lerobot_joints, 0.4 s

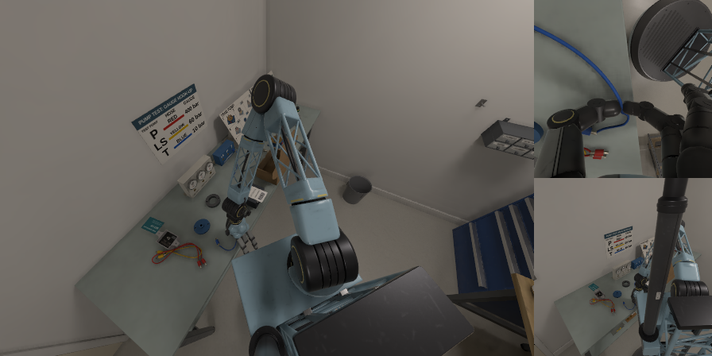R joints 10 63 36 138 73 -24 93, 361 202 18, -15 12 -98, -88 -47 8, 0, tips 0 -15 157, 30 102 172, 0 9 161, -30 102 172. Torso joints 695. Base. Camera 9 175 988, 56 -23 -80, -38 -93 0
{"j1.pos": 10.0, "j2.pos": 63.4, "j3.pos": 35.9, "j4.pos": 137.7, "j5.pos": 72.5, "j6.pos": -24.4, "j7.pos": 93.1, "grip.pos": 0, "thumb_x.pos": 0.0, "thumb_y.pos": -14.6, "thumb_z.pos": 157.3, "index_x.pos": 30.3, "index_y.pos": 102.4, "index_z.pos": 172.5, "middle_x.pos": 0.0, "middle_y.pos": 8.5, "middle_z.pos": 160.6, "ring_x.pos": -30.3, "ring_y.pos": 102.2, "ring_z.pos": 172.5, "t1.pos": 695.3, "forward.pos": 0.0, "left.pos": 0.0, "turn_left.pos": 0.0}

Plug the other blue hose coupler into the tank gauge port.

{"j1.pos": 10.0, "j2.pos": 63.4, "j3.pos": 35.9, "j4.pos": 137.7, "j5.pos": 72.5, "j6.pos": -24.4, "j7.pos": 93.1, "grip.pos": 21, "thumb_x.pos": 0.0, "thumb_y.pos": -28.6, "thumb_z.pos": 158.3, "index_x.pos": 30.3, "index_y.pos": 122.1, "index_z.pos": 158.4, "middle_x.pos": 0.0, "middle_y.pos": 27.1, "middle_z.pos": 159.9, "ring_x.pos": -30.3, "ring_y.pos": 124.2, "ring_z.pos": 156.8, "t1.pos": 695.3, "forward.pos": 0.0, "left.pos": 0.0, "turn_left.pos": 0.0}
